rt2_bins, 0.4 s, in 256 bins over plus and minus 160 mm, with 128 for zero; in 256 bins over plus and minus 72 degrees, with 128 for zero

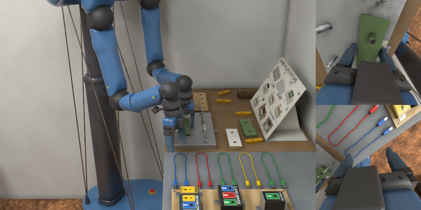R 475 -330 138, 13 -4 -99, -4 -100 4, 94. L 369 -14 36, -1 0 -100, -91 -42 0, 68. Base. Camera 1046 -1546 964, -42 79 -44, 89 46 -3

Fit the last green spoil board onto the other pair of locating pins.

0 128 128 128 128 128 128 0 131 130 141 128 128 128 54 128 128 128
